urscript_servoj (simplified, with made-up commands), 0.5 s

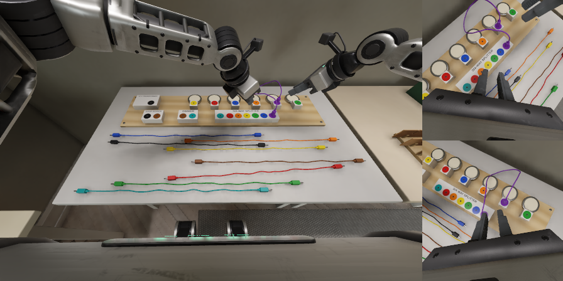R joints 88 67 -92 96 92 -53 -15, 540 -306 159, 47 30 -83, 65 -75 9, 22. L joints 103 5 -110 85 88 -43 25, 496 -127 161, 32 -44 -84, -86 -51 -6, 22. Torso joints 383. Base. Head -1 55. Camera 112 -1 465, 57 -1 -82, -1 -100 0
right: servoj([1.5420, 1.1775, -1.6108, 1.6799, 1.6034, -0.9191, -0.2609])
right: rq_move(205)
left: servoj([1.7957, 0.0832, -1.9226, 1.4856, 1.5272, -0.7460, 0.4409])
left: rq_move(205)
set_torso([0.383])
set_base([0.000, 0.000, 0.0000])
set_head([-0.0144, 0.9605])

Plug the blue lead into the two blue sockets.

right: servoj([1.7248, 0.9765, -1.6829, 1.7936, 1.4838, -1.4337, -0.2098])
right: rq_move(181)
left: servoj([1.9410, 0.2454, -1.9494, 1.5690, 1.8156, -1.2175, 0.0111])
left: rq_move(181)
set_base([0.000, 0.000, -0.0004])
